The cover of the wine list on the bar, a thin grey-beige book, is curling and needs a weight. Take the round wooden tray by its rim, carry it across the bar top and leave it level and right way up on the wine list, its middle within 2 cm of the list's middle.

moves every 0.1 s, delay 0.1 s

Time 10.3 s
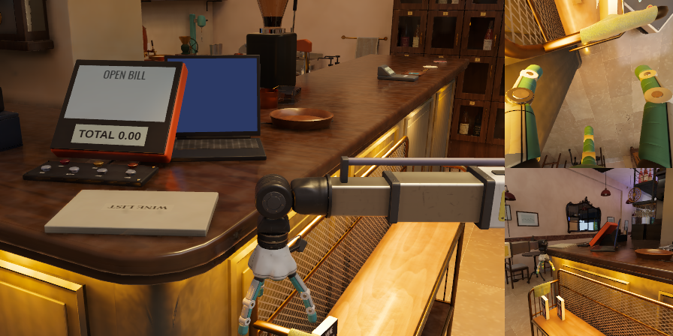C518 R509653488500600500530500404142t500418647i571541647m429541647e535592488

hold
R507500503501499502500t500504500i497498500m503498500
R517500507504498504500t500507500i494497500m506497500
R527499512506496507500t500510500i492495500m508495500
R532498515508495509500t500510500i491495500m509495500
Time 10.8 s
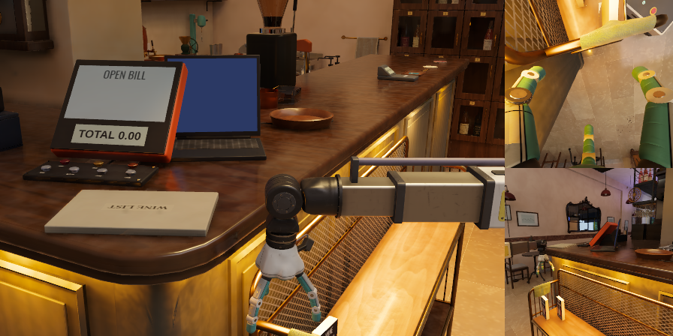C518 R514653490496600504532505405136t500424647i566538647m434538647e540592488

R529497515508495509500t500509500i491495500m509495500
R520497511507496507500t500506500i491495500m509495500
R510498507504497504500t500505500i491495500m509495500
Rt500505500i491495500m509495500
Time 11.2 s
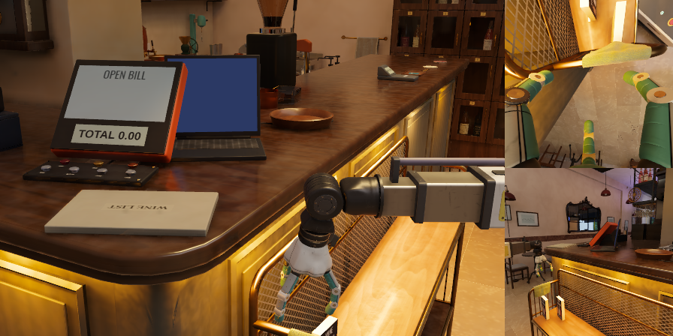C518 R524652496484598513537518409110t500435647i554531647m446531647e560592488

Rt500507500i491495500m509495500
Rt500507500i491495500m509494500
Rt500508500i490494500m510494500
R501498500t500508500i490494500m510494500
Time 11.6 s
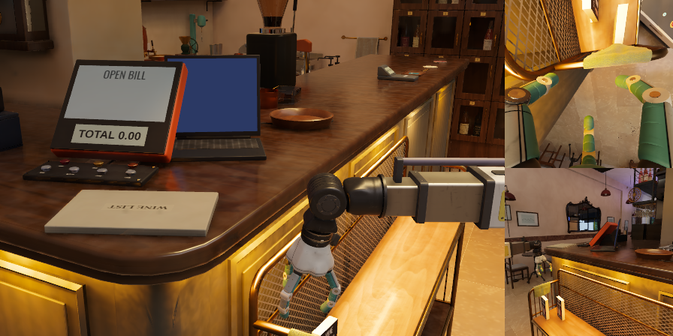C518 R524652496484598513537519409090t500443647i544526647m456525647e560592488

R501492500t500508500i490494500m510494500e501493499
R500485500t500508500i490494500m510494500e500485499
R500478500t500508500i490494500m510494500e500480499
R500473500t500509499i495497499m505497499e502477498
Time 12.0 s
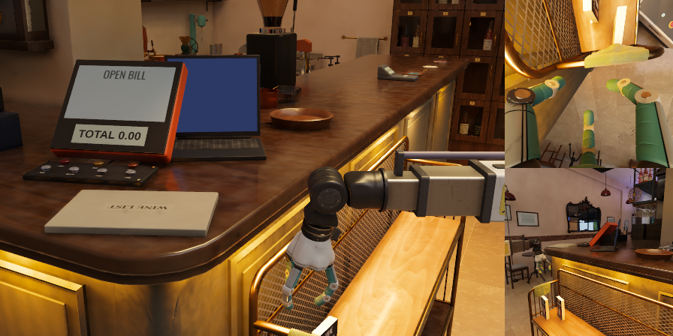C518 R524648496484598513537519409065t500453647i532519647m468518647e560589488

R500469500t500510500i495497500m505497500e503477498
R500471500t500511500i496498500m504498500e501477498
R500471500t500511500e501477499
R500471500t500505498i491495497m509495497e500477499
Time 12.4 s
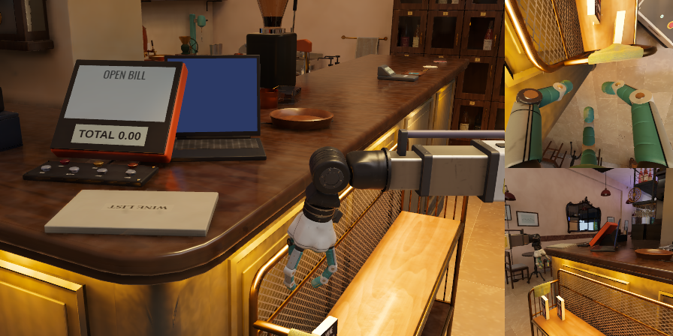C518 R524637496483598514537520409047t500466647i526515647m474515647e560579487

R500472500t500511496i484491493m516491493e500477499
R500471500t500502500i501501500m499501500e500477499
R500472500e500477500
R500473500e500477500
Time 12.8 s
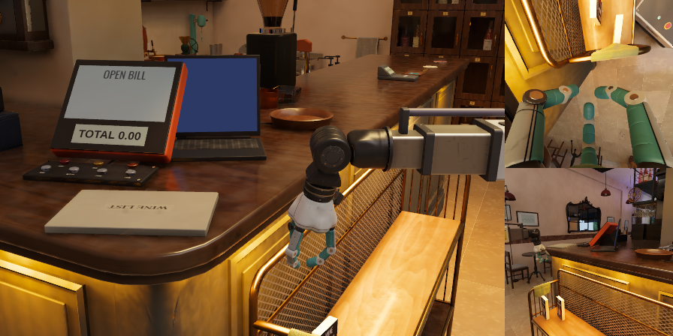C518 R524626496483598514537519409035t500472646i521512645m479512645e560566487

R500477500e498477501
R500485501e498485501
hold
hold
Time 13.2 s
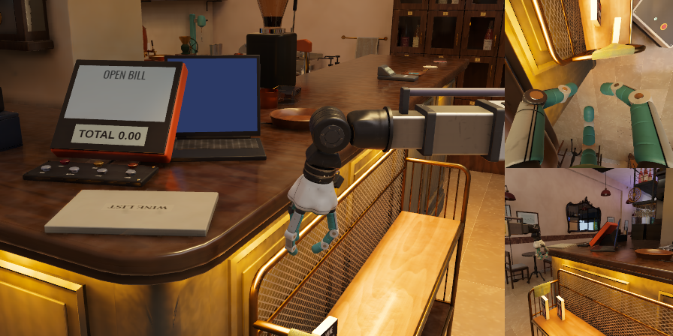C518 R524620496484598513537519409041t500472646i525515646m475514646e560560488

hold
hold
R505498503503498503500
R511496508506496505500
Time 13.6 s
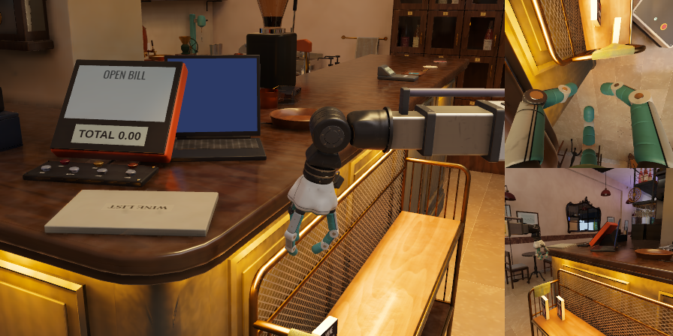C518 R524620496483598514537519409041t500472646i525515646m475514646e560560488

R517493513509494508500
R518490516511492510500
R515489516511492510500
R510488514511492509500
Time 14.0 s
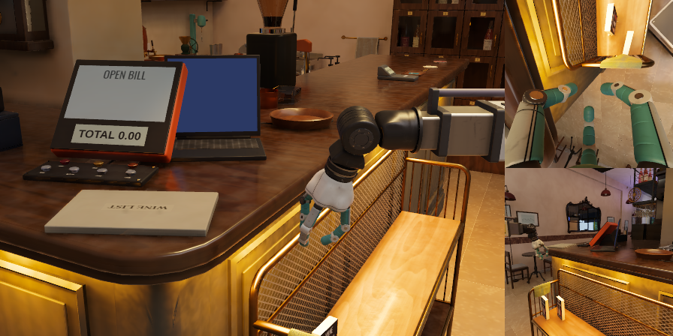C518 R531616503468591525543538418041t500472646i525515646m475514646e576560487

R505487514511492509500
R502485513512492509500
R500483513513491509500
R496482511513490509500
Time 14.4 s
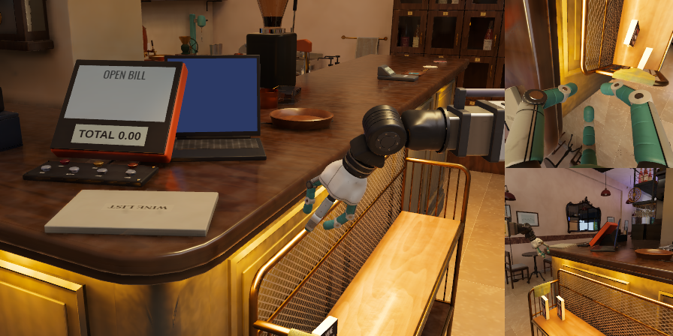C518 R532611508455583534546554429041t500472646i525515646m475514646e584560487

R493481510513490509500
R491479509513490509500
R487479507514490508500
R481478505514490507500
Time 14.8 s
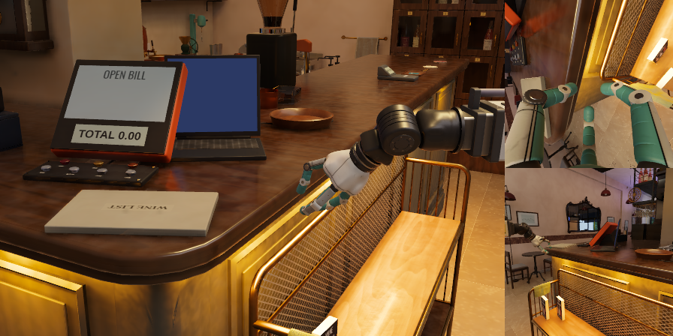C518 R529602512440569541547572448041t500472646i525515646m475514646e591560487

R474478504514490507500
R468478505514490507500
R466482514511494506500
R468490530506501503500
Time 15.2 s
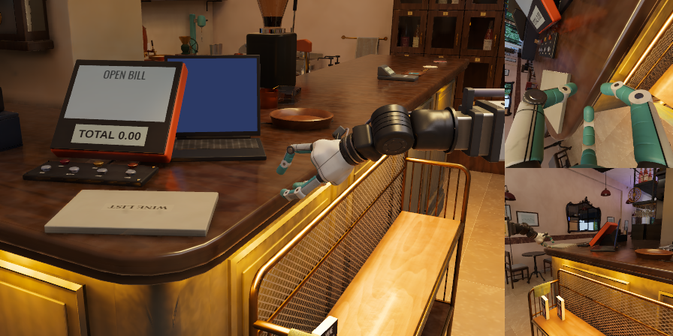C518 R517593515428554544545584471041t500472646i525515646m475514646e588560487

R474496543502506501500
R480499550500508501500
R486499551500508501500
R490499552500509500500
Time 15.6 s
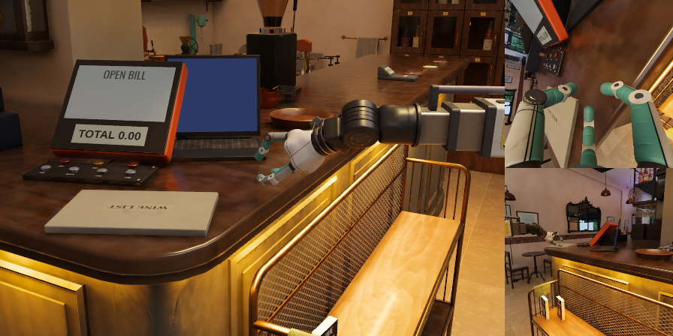C518 R507591533431551551541586470041t500472646i525515646m475514646e576560497

R493500553500509500500
R495500553500508500500
R498499553500508500500
R500499553500509500500
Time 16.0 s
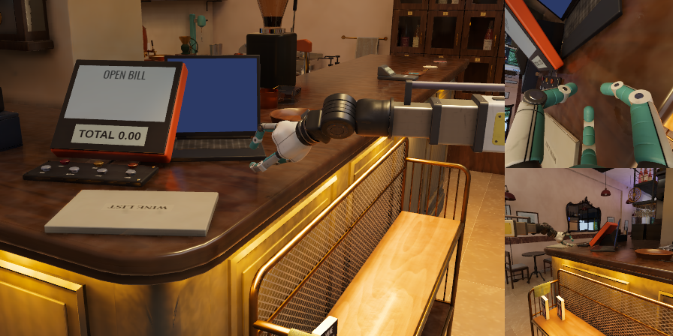C518 R504591556437551559538586465041t500472646i525515646m475514646e568560512

R502499553500509500500
R504499553500508500500
R506499553500508500500
R508499553500508500500
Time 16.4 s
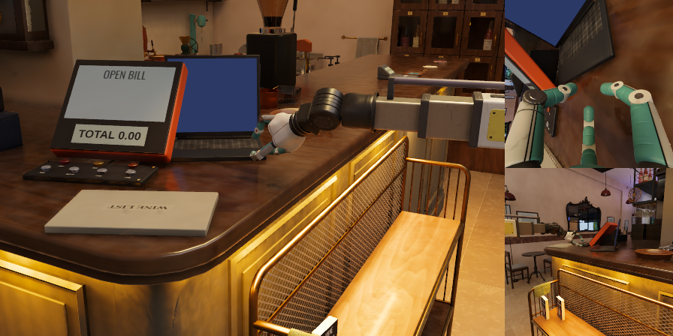C518 R505591579445551566533586461041t500472646i525515646m475514646e564560528

R510500552500508500500
R512500552500508500500
R513499552501508500500
R515499551501508500500
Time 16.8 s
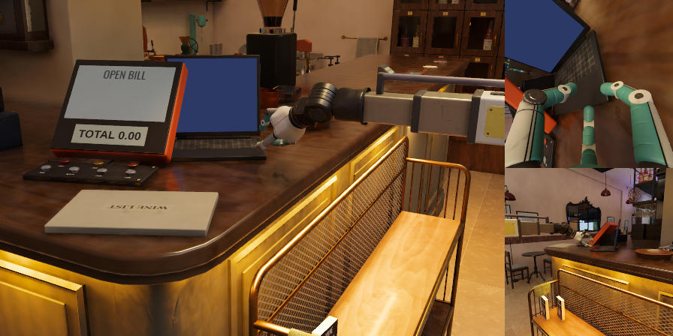C518 R510591601452551571528586457041t500472646i525515646m475514646e562560544

R517500550500508500500
R519500550500507500500
R520499550500507500500
R521499549500508500500
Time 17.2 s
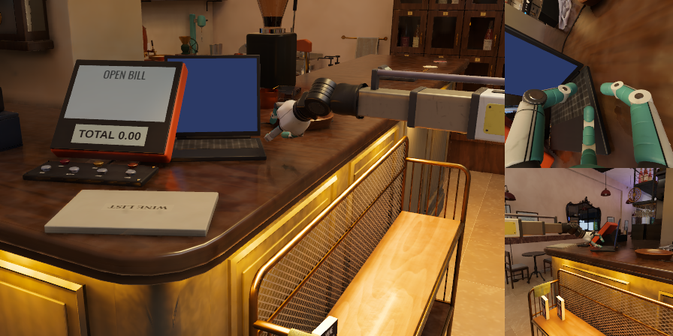C518 R519591625461551577523586454041t500472646i525515646m475514646e564560564

R522499548500508500500
R524499547500507500500
R526499547500507499500
R528500546500508499500
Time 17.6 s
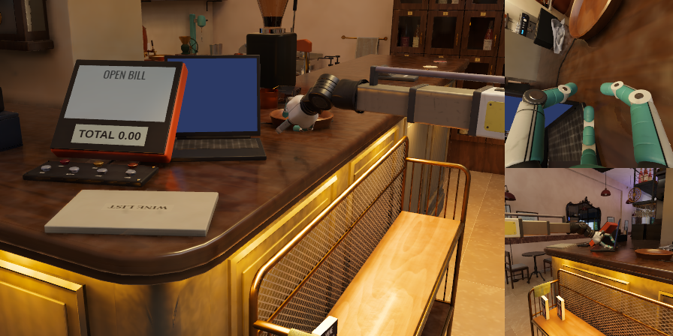C518 R527591643468551580518586452041t500472646i525515646m475514646e566560576

R528500545500508500500
R530500544501507500500
R529499540501506500500
R525499534501506500500
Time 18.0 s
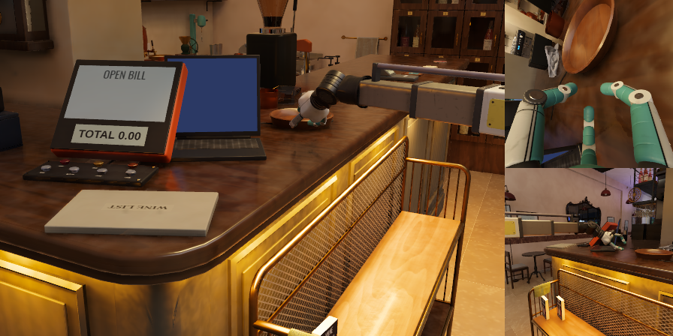C518 R540591662477551583514586451041t500472646i525515646m475514646e571560592

R520499526500505500500
R515500519500503500500
R510500511500502500500
R504499504
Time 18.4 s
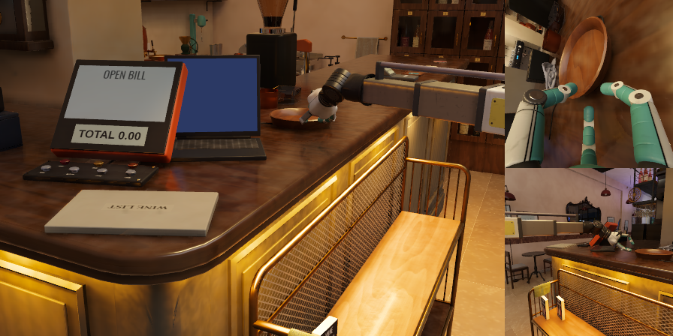C518 R548591673482551584511586450041t500472646i525515646m475514646e576560602

hold
R500500500
hold
R500502502499500499500
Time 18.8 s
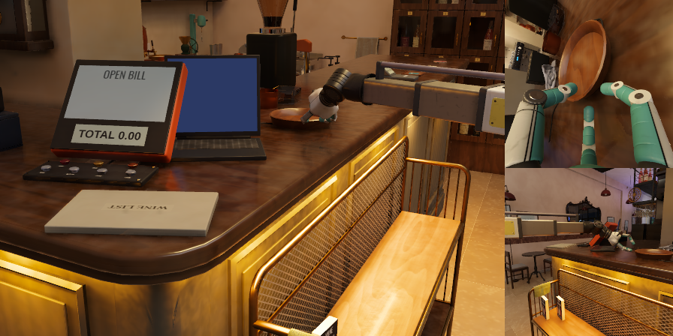C518 R549591673483551584510586450041t500472646i525515646m475514646e576560603

R500507505496500499500
R500512509493500499500
R500515511491500498500
R499515511491500498500
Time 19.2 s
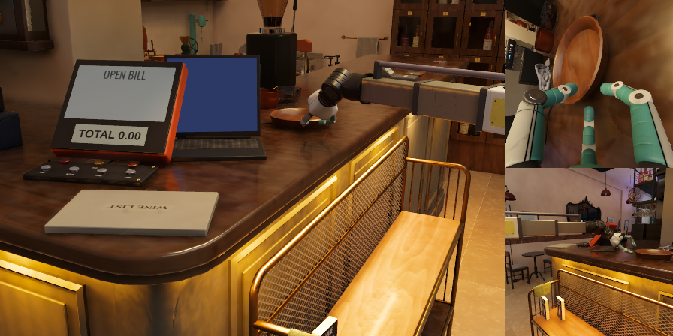C518 R549595676483557581511582444041t500472646i525515646m475514646e576560606

R498514510491500498500
R498511508493500498500
R499509506494500499500
R500506504496500499500t500503500i498498500m502498500
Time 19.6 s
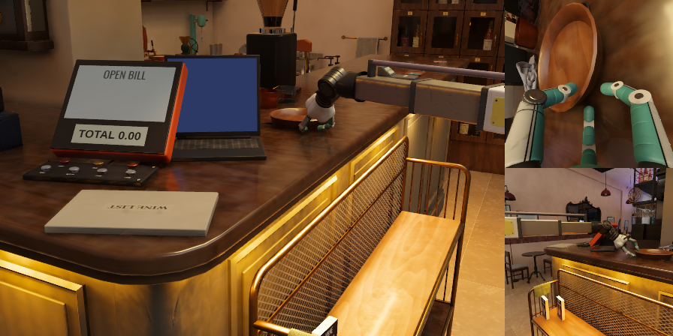C518 R548600680485566574514575436041t500472646i525515646m475514646e574560614

R500505504497500499500t500502499i497498499m503498499
R499504503497500500500t500506498i492496497m508496497
R499504503497500500500t500511496i486493494m515493494
Rt500515495i482491492m518491492
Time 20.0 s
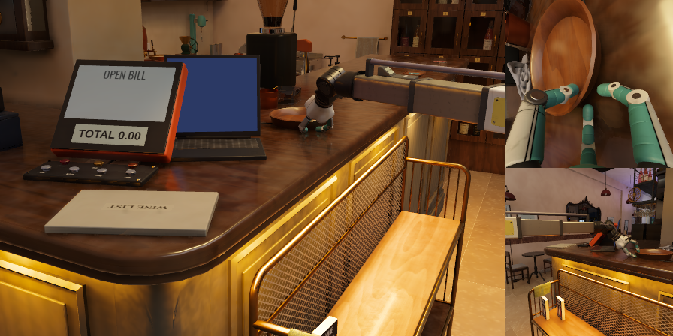C518 R548602681485569571514572432030t500475645i519510644m481510644e573560618

R500501501i487493494
Rt500511496i491495496m509495496
Rt500511496i495497498
Rt500512495i494497498m505496498
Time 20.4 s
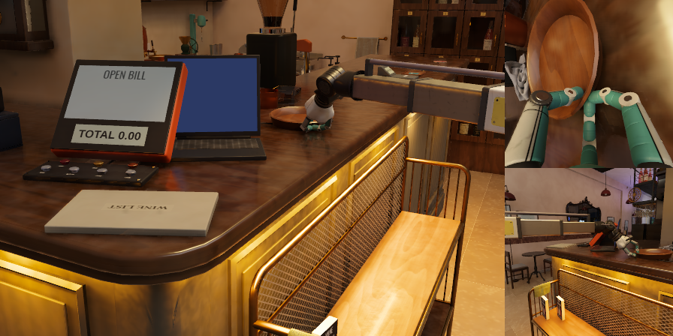C518 R548603681486570570514571431006t500482644i507504639m494505639e573560619

Ri494496498m506495498
Rt500513494m506495497
Ri493496497m507495497
Rm507495496
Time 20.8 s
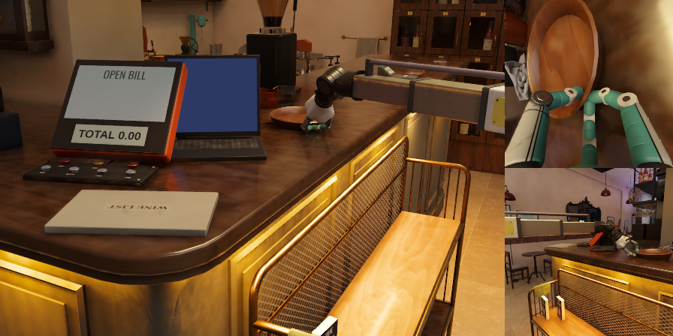C518 R548603681486570570514571431006t500482644i506504640m494504640e573560619

hold
R499498500
R499491500e499491500
R500482500e500483500
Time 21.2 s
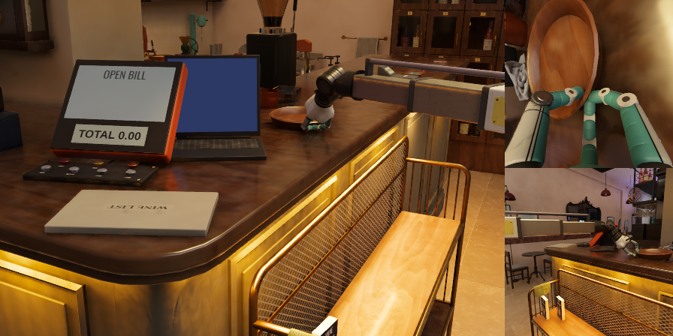C518 R548603681486570570514571431006t500483644i506504641m494505641e573560619

R500474500t500514494i492494495m508493495e500478498
R500471500e500477498
R500471500e500477497
R500476499e500477499
